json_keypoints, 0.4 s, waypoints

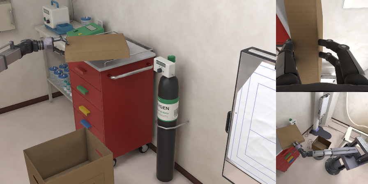R 862 -309 1075, 50 -86 -4, 2 -3 100, 60, tips 19 -79 146, 18 -3 139, -18 -4 139, -18 -80 144. Camera -990 -1056 1742, 87 14 -46, 16 -99 0
{"arm": {"points": [801.7, -205.5, 1079.3, 861.0, -308.1, 1035.0, 862.7, -310.5, 1114.7], "thumb": [18.9, -78.9, 145.5], "index": [18.4, -3.2, 139.3], "middle": [-18.4, -3.6, 138.9], "ring": [-18.4, -80.4, 144.0]}}

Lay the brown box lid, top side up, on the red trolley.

{"arm": {"points": [922.3, -225.3, 1081.7, 1020.7, -291.9, 1045.3, 1023.0, -292.4, 1109.9], "thumb": [18.5, -62.8, 151.7], "index": [18.4, -17.6, 128.3], "middle": [-18.4, -17.7, 128.2], "ring": [-18.4, -71.1, 148.5]}}
